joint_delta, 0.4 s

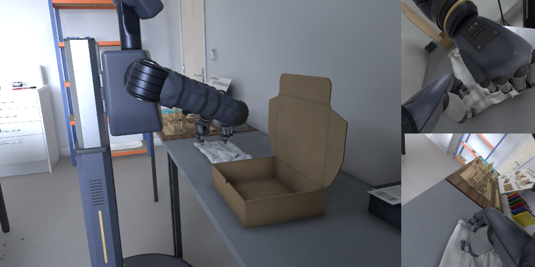R joints 67 -10 -93 81 64 -51 4, 356 267 17, 0 0 -100, 2 100 0, 18, tips 15 24 124, 15 70 125, 6 44 74, -10 40 66, -22 39 60. L joints 79 60 -100 93 122 -57 -79, 470 248 17, 0 0 -100, 10 100 0, 19, tips 15 -23 124, 15 -70 125, 7 -43 74, -10 -40 66, -21 -39 59. Torso joints 639. Base. Camera -38 -1119 433, 27 93 -25, 96 -28 -4

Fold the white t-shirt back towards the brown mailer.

R497499498497500501499482t502526492i504475492m500500497r500500497l501500497 L495498499496503501495481t502475492i504524492m500500497r500500497l501500497
